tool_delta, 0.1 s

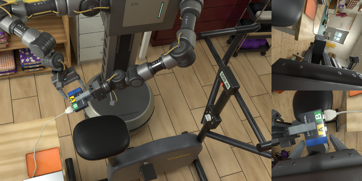R -116 1231 780, 44 88 -18, -85 34 -40, 84. L -90 1237 740, -85 34 -40, -31 -94 -14, 26. Camera 1402, 11 83 55, 99 -14 0

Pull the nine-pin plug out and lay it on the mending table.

R500499499 L500501500500500500474
